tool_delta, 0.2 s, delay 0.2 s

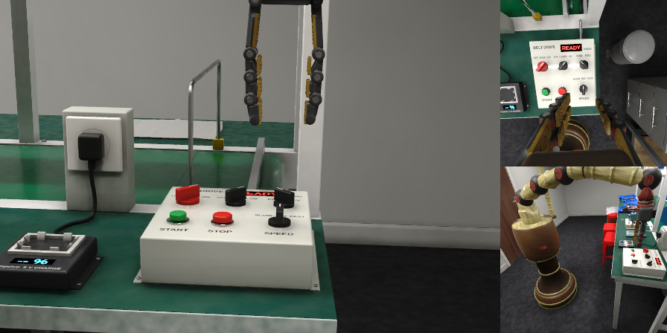R 41 118 781, 1 100 1, 100 -1 -6, 50. Camera 1076, 1 24 97, 100 -2 0

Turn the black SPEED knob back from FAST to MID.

R500500497500500500500
